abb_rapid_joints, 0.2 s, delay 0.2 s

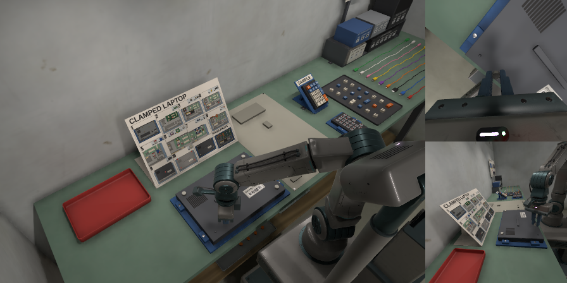R joints 25 -3 79 118 3 63 0, 264 299 86, 0 -1 -100, 80 -60 1, 14. Torso joints 327. Base. Camera -131 597 986, 58 -37 -73, -56 -83 -2
MoveAbsJ [24.9,-2.9,78.8,117.6,2.8,63.5,-0.5], vmax, fine, tool0;
g_MoveTo 14.5;
Set_torso [327.1];
Set_base [0.0,0.0,0.0];

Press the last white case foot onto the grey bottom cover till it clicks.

MoveAbsJ [7.6,13.9,76.2,113.2,-15.0,64.2,21.7], vmax, fine, tool0;
g_MoveTo 0.4;
Set_base [0.1,0.0,0.0];
